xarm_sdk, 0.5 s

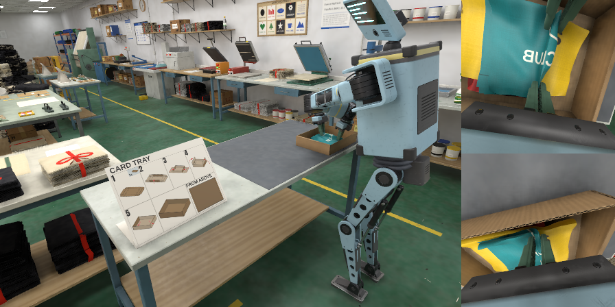R 431 -153 844, -27 0 -96, 0 -100 0, 12. L 311 -148 845, 27 -6 -96, -2 -100 6, 4. Base. Camera -520 1402 1474, 71 -58 -40, -65 -76 -5
right.set_servo_cartesian([430.8, -153.3, 843.8, 179.9, 15.9, 0.2])
right.set_gripper_position(92)
left.set_servo_cartesian([310.9, -148.2, 844.6, 176.7, -15.9, 0.0])
left.set_gripper_position(28)
base.move(0.0, 0.0, 0.0)

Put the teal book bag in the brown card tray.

right.set_servo_cartesian([431.0, -153.3, 843.8, 179.9, 15.8, 0.2])
right.set_gripper_position(208)
left.set_servo_cartesian([310.7, -148.0, 844.8, 176.7, -15.8, 0.0])
left.set_gripper_position(75)
base.move(0.0, 0.2, 0.0)
